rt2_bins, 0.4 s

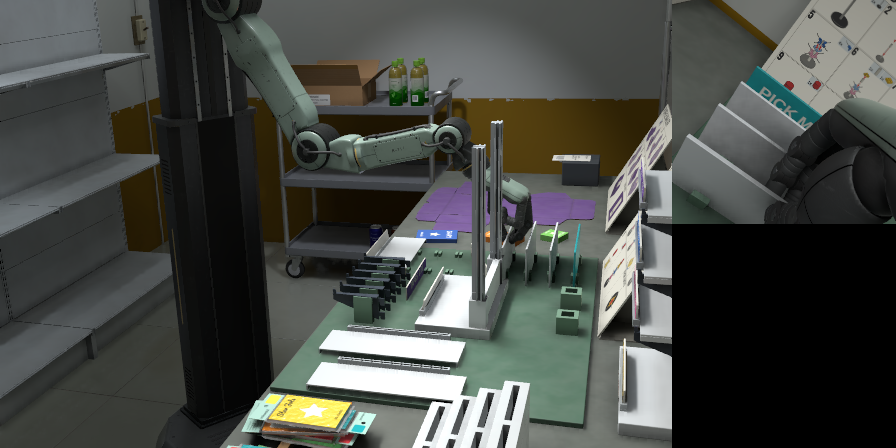R 645 353 93, 0 0 -100, 81 59 0, 0, tips 19 47 148, 30 66 149, 8 66 150, -14 48 75. Base. Camera 1916 -996 705, -79 54 -30, 58 81 -5

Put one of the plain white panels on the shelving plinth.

0 131 128 173 128 128 128 255 129 128 127 128 128 128 128 128 128 128 129 126 128 128 128
